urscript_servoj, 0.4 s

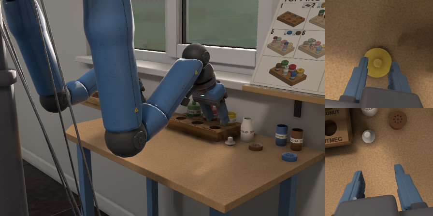R joints -7 0 126 -3 -98 4, 496 -177 120, 47 1 -88, 2 -100 0, 48. L joints 11 10 102 5 -84 -10, 586 292 60, 47 0 -88, 0 -100 0, 34. Torso joints 620. Base. Camera -406 -889 447, 66 70 -25, 73 -69 -1
servoj([-0.1162, -0.0042, 2.2026, -0.0472, -1.7153, 0.0758]) # right
rq_move(124) # right
servoj([0.1888, 0.1724, 1.7793, 0.0886, -1.4650, -0.1727]) # left
rq_move(162) # left
set_torso([0.620])
set_base([0.000, 0.000, 0.0000])

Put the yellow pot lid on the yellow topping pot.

servoj([-0.1160, -0.0048, 2.2035, -0.0471, -1.7153, 0.0757]) # right
servoj([0.1819, 0.1945, 1.6567, 0.0859, -1.3632, -0.1743]) # left
set_base([0.000, 0.000, -0.0001])
